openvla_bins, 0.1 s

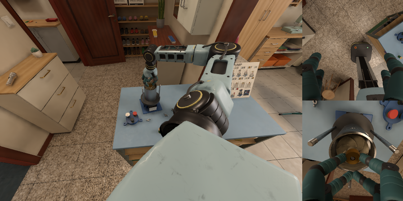R -12 -125 709, -6 52 85, -93 28 -23, 19, tips 19 -17 131, 19 18 131, -19 6 127, -19 -5 127. L -424 100 92, 0 64 76, 55 -64 54, 112, tips 19 66 131, 19 -66 131, -19 -66 131, -19 66 131. Base. Head -57 50. Camera 696, 0 -64 -77

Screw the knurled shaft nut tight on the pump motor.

131 129 128 128 156 162 11 128 128 128 128 128 128 128 128 128 128 128 128 128 128 128 128 128 128 255 128 128 128 128 128 128 128 128 128 128 128 128 128 128 128 128 128
